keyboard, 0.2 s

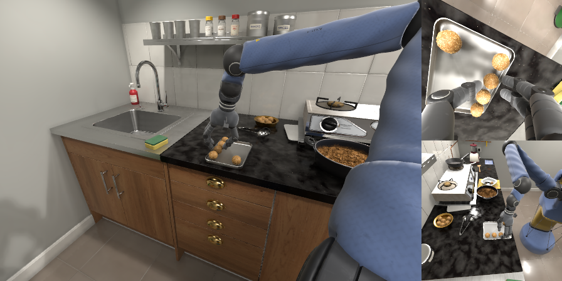R 33 367 719, -15 96 22, -99 -16 5, 38, tips 0 -31 177, 15 30 178, -15 29 179. Base. Head -43 26. Camera 421, 0 44 90, 100 0 0

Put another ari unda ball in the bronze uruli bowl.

> d1 f14 w1 x9 thumb 0 3 0 index 0 -3 0 middle 0 -4 -1
